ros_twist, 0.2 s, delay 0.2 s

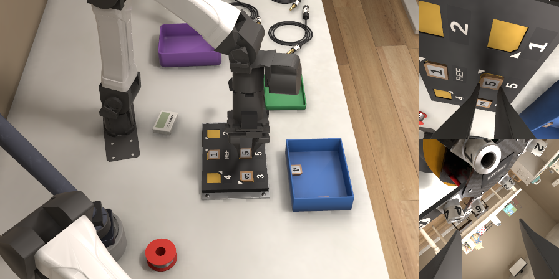R 275 -350 123, 84 34 -42, -8 85 53, 75. L 305 143 28, -10 -39 -91, 98 -17 -3, 24. Camera 131 -604 877, 9 68 -73, 98 -18 -4

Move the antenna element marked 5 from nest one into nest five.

right_twist: {linear: {x: 0.000, y: 0.000, z: 0.000}, angular: {x: 0.00, y: 0.00, z: 0.00}}
right_gripper: {position: 0.075}
left_twist: {linear: {x: 0.000, y: 0.001, z: 0.000}, angular: {x: -0.06, y: -0.02, z: 0.00}}
left_gripper: {position: 0.019}
